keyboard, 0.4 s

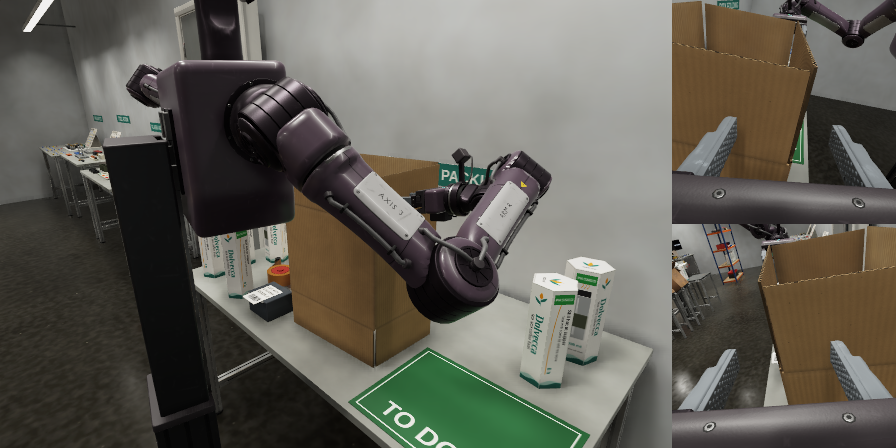R 145 235 868, -69 17 70, 72 9 69, 80. L -181 235 1201, 69 18 -70, -70 -8 -71, 80. Base. Camera 725, -1 32 95, 100 3 0

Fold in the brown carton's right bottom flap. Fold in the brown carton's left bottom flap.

R> d2 f1 w3 L> d2 f1 w3
